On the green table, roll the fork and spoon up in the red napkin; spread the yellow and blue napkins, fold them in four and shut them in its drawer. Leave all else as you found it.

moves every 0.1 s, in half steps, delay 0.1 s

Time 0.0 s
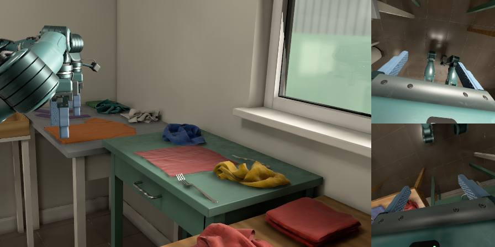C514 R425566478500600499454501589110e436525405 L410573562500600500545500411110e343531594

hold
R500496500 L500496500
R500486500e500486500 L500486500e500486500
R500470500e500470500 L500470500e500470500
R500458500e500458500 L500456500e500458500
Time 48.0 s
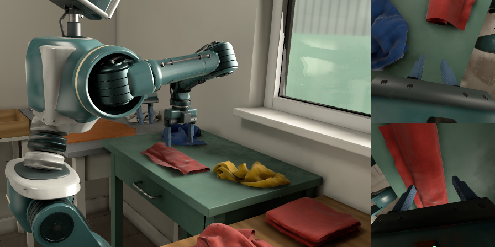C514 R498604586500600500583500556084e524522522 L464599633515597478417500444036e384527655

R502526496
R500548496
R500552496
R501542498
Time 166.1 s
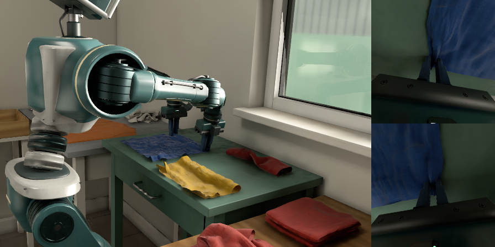C514 R522617617486597520583500556010e517548533 L491619666500600501417500444009e423537651

R495504497500500500497 L493504497500500500497
R495502496 L493504497
R495502496499500502495 L493504497
R495504496 L493504497
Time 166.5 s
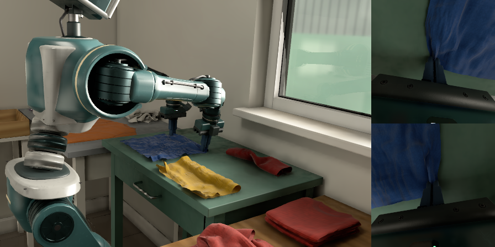C514 R521617616487597520583500556002e517548532 L491619666500600501417501444002e422537651

R495504497 L493504497499500502500
hold
hold
hold
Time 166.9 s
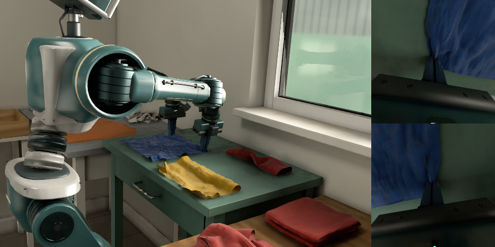C514 R521617616486597520583500556002e518548532 L490619665500600500417500444002e421536652

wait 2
R496494498499500497500 L496494498500500500500
R494486495 L493482497
R492478494500500496500 L491472496501500498500
R490476493 L490470493502500496500
R488474492500500496500 L489470490e478474505
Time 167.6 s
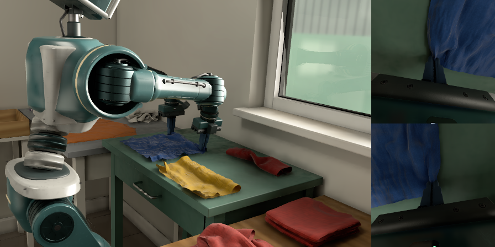C514 R519614614489597520583498556002e520544530 L488615664501600501417501444002e417534653

R486474491 L485470489501500498500
R485472489500500496500 L484466488501500498500
R484468488501500494500 L480464486503500497500
R479464484499500493500 L479464484504500495500
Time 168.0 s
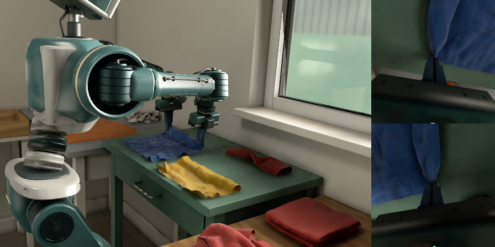C514 R516609612492598520583496556002e522539527 L485608662503600502417503444002e411529654

R475462482499502493500 L473464481
R472466480499502493500 L472466478502500496500
R471470478499500493500 L469470477503500495500
R463474474500500491500 L462476472503500495500
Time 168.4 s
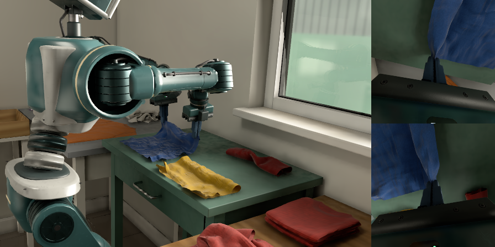C514 R511601608497598519583491555002e524533524 L480601658506600505417508444002e402526655

R458478472499502488500e502462492 L458480467503500493500
R455484468499502488500e498458495 L454484466505500494500
R454488466499500488500e496464498 L452490465505500494500
R457498469499500488500e496474500 L456498466505500494500
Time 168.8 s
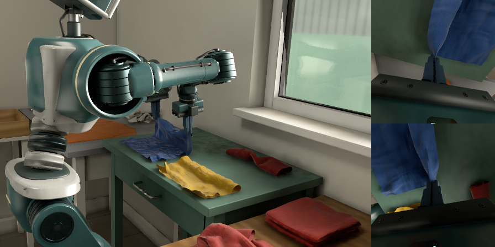C514 R504598603504598519583486555002e524526523 L472597652511599508418513445002e393525655

R461506471499502488500e492482507 L461508471503500493500
R463516474499502488500e493494510 L463516474503500495500
R467520476499500488500e492498512 L465522475503500495500
R468524479498500490500e487496518 L468524474504500495500
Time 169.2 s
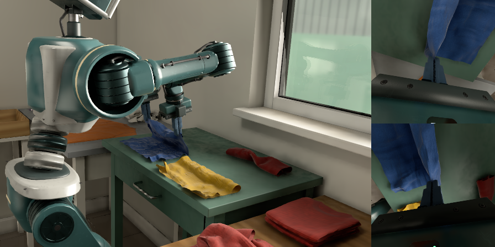C514 R495599596514597518581478554002e523522525 L462598645516598511419519445002e381527655

R472524480498500490500e487498518 L471526478504500495500
R475522482499500493500 L475524482503500495500
R477522483500500496500 L477524483502500496500
R478522485500502496500 L476524485
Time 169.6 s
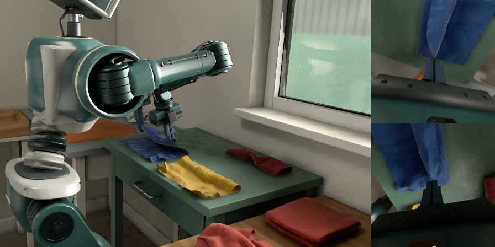C514 R489604592520596517580474554002e521523528 L456604641520597513420524446002e375531654

R478522485 L478524485
R480524486499500497500 L480524486501500498500
R483524485501500498500 L482522487
R484522488502500496500 L484522488503500499500
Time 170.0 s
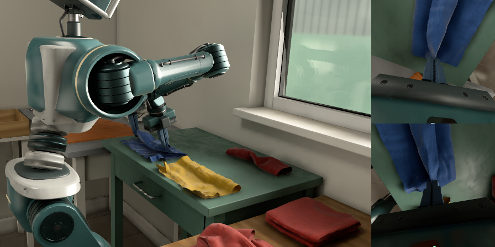C514 R485609589522596517580472554002e519525530 L452609638521597514420525446002e372533653

R485522489500500496500 L485524489503500499500
R488524492 L487526490501500498500
R492524494499500497500 L490524493501500498500
R495514496 L495514497501500498500
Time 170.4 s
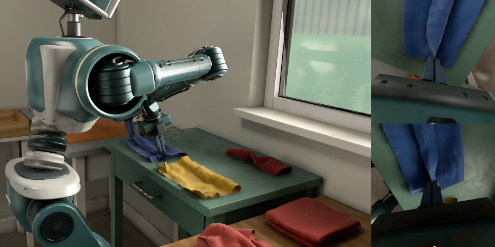C514 R482614587525595517579470554002e518527533 L449614636522596515420527446002e371535653

hold
hold
hold
L500500500
R498500499501500498500 L498500499
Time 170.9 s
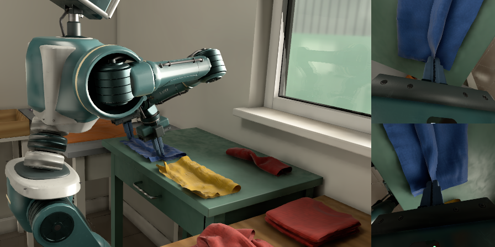C514 R482615586525595517579470554002e518528533 L449615636522596516420527446002e370535652

R493498497502500496500 L496498498
R489498495503500497500 L497498497
R491498496504500495500 L497498497
R495498497502500496524 L497500497500500500524
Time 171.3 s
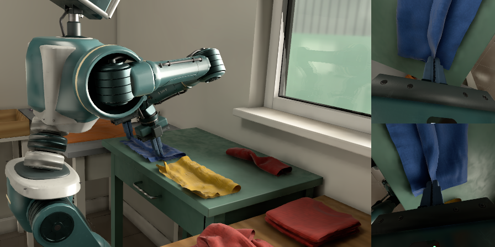C514 R480614586527595518578468553002e517527533 L448614635522596516420527446002e370535652

R496500498 L496500498
R496500498
hold
R496496498499500502500 L498496499498500504500
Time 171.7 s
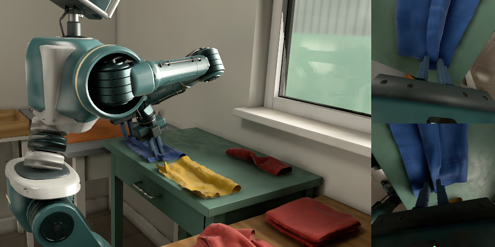C514 R479614585528594519578466553025e516527534 L447614635522596516420527446026e369535652

R494490495497500505500 L493490497494500508500
R488482492497500507500 L488480492492500512500
R484474488494500508500 L485472489492500512500
R484470488494500508500 L483468490491500514500
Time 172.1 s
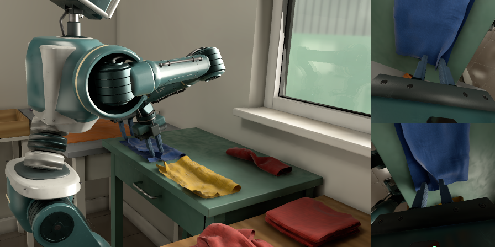C514 R478612584525595517579470554026e517526533 L446612634516598512419520445026e369534652

R484468491494500508500 L484470492490500513500
R493470492497506507516 L491474496491494509516
R503474493498518508500 L496480500493482506500
R514476493500528509500e511486481 L500482504497472503500
